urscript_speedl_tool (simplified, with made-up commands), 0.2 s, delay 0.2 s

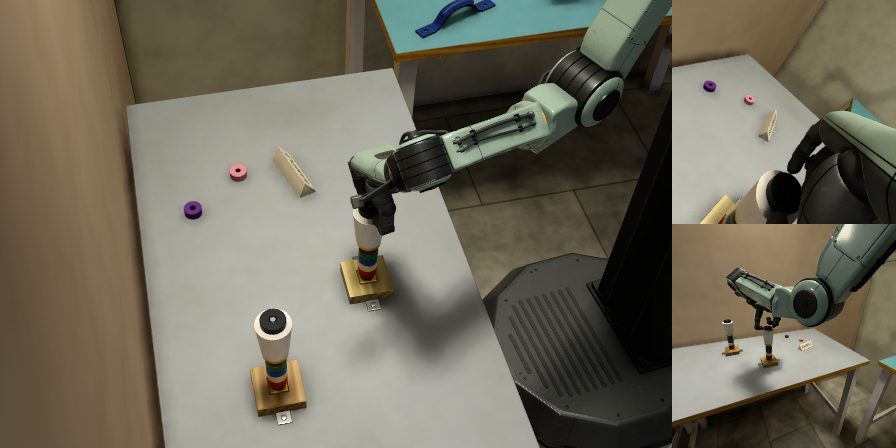R 69 1221 1048, 0 100 0, -37 0 93, 30, tips 22 22 129, 22 90 130, 8 53 83, -14 48 75. Camera 2228, 1 77 64, 100 -1 0

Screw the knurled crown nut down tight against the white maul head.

speedl(in_tool([0.003, 0.005, 0.001, 0.00, -0.01, -1.27]), a=5)
rq_move(191)
set_thumb([0.000, 0.000, 0.000])
set_index([0.000, 0.000, 0.000])
set_middle([0.000, 0.000, 0.000])
set_ring([0.000, 0.000, 0.000])
